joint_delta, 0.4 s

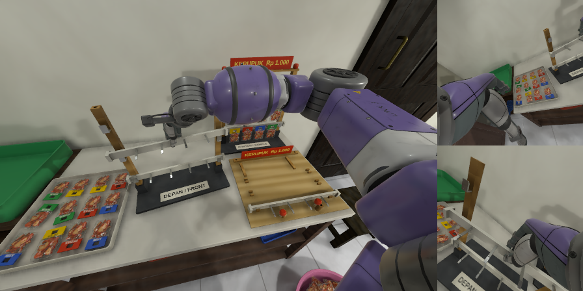R joints 122 47 -91 117 50 -73 82, 567 -115 981, 13 12 -98, 99 -8 13, 3, tips 15 38 124, 21 57 126, 4 56 125, -13 53 122. L joints 24 85 54 130 95 -101 37, 356 343 1140, 0 0 -100, -100 0 0, 96, tips 15 12 123, 21 -106 124, 4 -106 125, -13 -107 122. Torso joints 386. Base. Head -32 40. Camera 172 -45 1275, 65 -41 -64, -53 -85 0

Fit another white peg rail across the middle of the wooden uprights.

R485492505446515529476497t499515495i499491497m500498499r500497499 B500500500
